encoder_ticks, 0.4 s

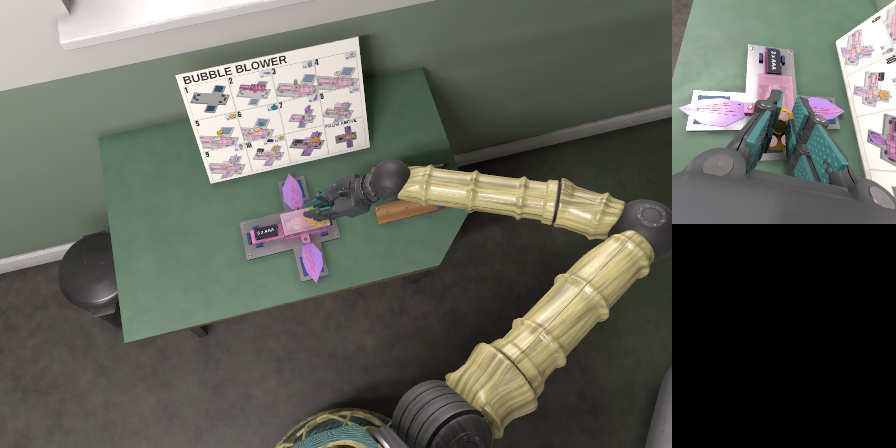R joints 132 90 32 127 97 36 -23, 594 -355 846, 43 55 -71, 78 -62 0, 16. Torso joints 581. Base. Camera 155 -78 2141, 28 -21 -94, -61 -79 0
3555,3075,2416,3496,3151,2453,1783,16,581,0,0,2048

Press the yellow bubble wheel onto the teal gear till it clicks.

3550,3071,2410,3494,3147,2442,1782,8,581,0,0,2048
